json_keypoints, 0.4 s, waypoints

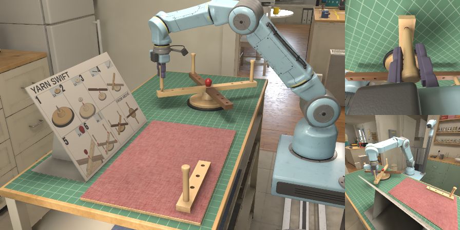R 649 -11 152, 2 -1 -100, 75 -67 2, 19. Base. Camera 152 1213 551, 32 -86 -40, -94 -34 -2
{"arm": {"points": [647.4, -9.6, 271.8, 634.7, 2.5, 151.5, 664.0, -23.6, 152.2]}, "base": [0.0, 0.0, 0.000]}

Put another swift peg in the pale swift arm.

{"arm": {"points": [647.1, -9.8, 262.1, 641.6, -3.9, 142.0, 656.8, -17.5, 142.3]}, "base": [0.0, 0.1, 0.000]}
